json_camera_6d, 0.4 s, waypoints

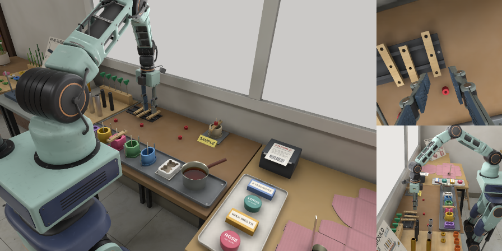R -183 -85 1213, -2 86 50, 83 30 -47, 39. Base. Camera 634, 3 -86 -52
{"arm": {"position": [-0.183, -0.085, 1.213], "rotation": [0.558, -0.405, 0.724, 0.829, 0.298, -0.473], "gripper": 0.039}, "base": [0.000, 0.000, 0.000]}

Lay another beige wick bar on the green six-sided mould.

{"arm": {"position": [-0.169, -0.095, 1.244], "rotation": [0.559, -0.416, 0.718, 0.829, 0.299, -0.472], "gripper": 0.039}, "base": [0.000, 0.000, 0.000]}
